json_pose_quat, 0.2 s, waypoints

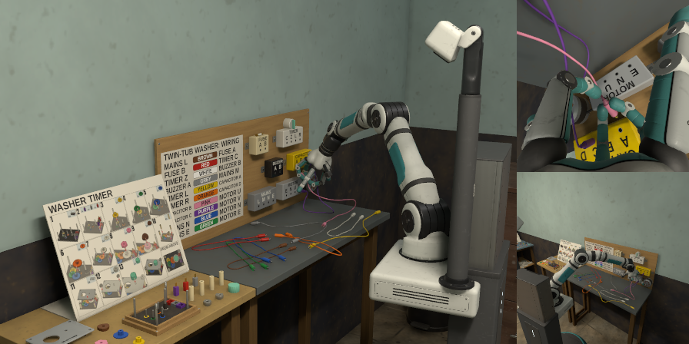R 625 -489 123, 55 -9 -83, 82 -14 55, 19, tips 0 -17 133, 112 -36 130, 10 14 133, -11 14 133, -113 -37 129. Base. Camera -268 1811 721, 42 -88 -22, -90 -43 0
{"arm": {"position": [0.625, -0.489, 0.123], "rotation": [0.219, 0.730, 0.620, 0.188], "gripper": 0.019, "thumb": [0.000, -0.017, 0.133], "index": [0.112, -0.036, 0.130], "middle": [0.010, 0.014, 0.133], "ring": [-0.011, 0.014, 0.133], "little": [-0.113, -0.037, 0.129]}, "base": [0.000, 0.000, 0.000]}

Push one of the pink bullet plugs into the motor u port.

{"arm": {"position": [0.640, -0.491, 0.121], "rotation": [0.221, 0.730, 0.619, 0.189], "gripper": 0.017, "index": [0.114, -0.037, 0.128], "middle": [-0.014, 0.011, 0.117], "ring": [0.012, 0.011, 0.119], "little": [-0.112, -0.037, 0.129]}}
